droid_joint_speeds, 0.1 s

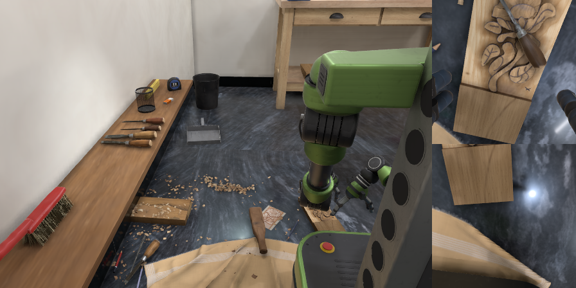R joints -17 2 96 40 -95 96, 440 -39 174, 0 0 -100, 26 -97 0, 126, tips 0 -86 139, 12 85 140, -12 85 140. L joints -15 19 62 34 -60 116, 578 35 105, -1 2 -100, 40 -92 -3, 108, tips 0 64 146, 12 -60 147, -12 -61 147. Torso joints 22. Camera -628 422 1090, 87 10 -49, 10 -99 -2

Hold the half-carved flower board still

[-0.07, 0.12, -0.23, -0.01, 0.13, -0.02, 0.00, 0.000, 0.000, 0.000, 0.000, 0.000, 0.000, 0.000, 0.000, 0.000, -0.07, 0.04, 0.00, -0.32, 0.36, 0.85, 0.31, 0.000, -0.035, 0.001, 0.000, 0.033, 0.000, 0.000, 0.036, 0.000, 0.000]
